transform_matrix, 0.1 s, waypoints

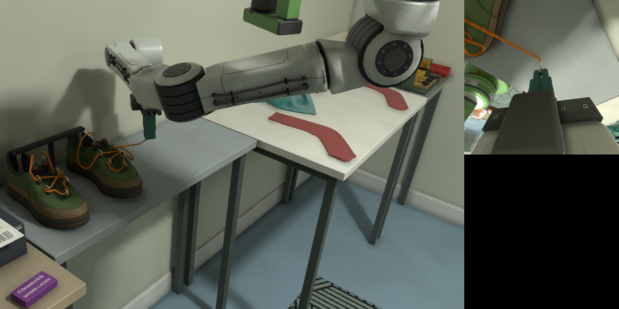R 856 199 83, -1 -5 -100, 97 -25 0, 5. Camera -203 718 664, 70 -54 -47, -56 -82 10
matrix: 0.250 0.968 -0.012 0.856 0.967 -0.251 -0.048 0.199 -0.049 0.001 -0.999 0.083; gripper: 0.005

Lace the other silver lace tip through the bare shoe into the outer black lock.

matrix: -0.052 0.999 0.009 0.865 0.996 0.053 -0.066 0.160 -0.066 0.005 -0.998 0.045; gripper: 0.000
